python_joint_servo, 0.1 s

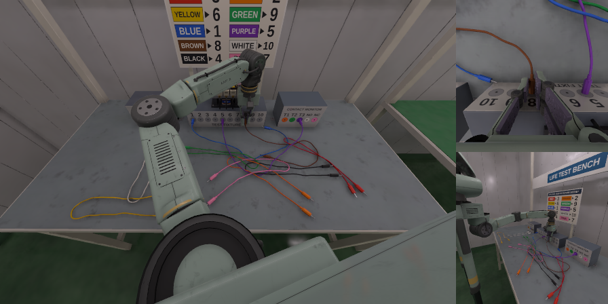R joints -14 96 84 85 -97 -97 -53, 725 -271 65, -2 1 -100, 31 95 0, 11. Torso joints 605. Base. Head -18 52. Camera 228 -23 528, 59 -19 -79, -31 -95 0
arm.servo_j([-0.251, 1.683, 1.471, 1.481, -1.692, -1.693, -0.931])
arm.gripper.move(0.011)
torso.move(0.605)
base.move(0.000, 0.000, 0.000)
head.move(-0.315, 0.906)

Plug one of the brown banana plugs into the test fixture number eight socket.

arm.servo_j([-0.249, 1.681, 1.472, 1.476, -1.696, -1.697, -0.929])
arm.gripper.move(0.023)
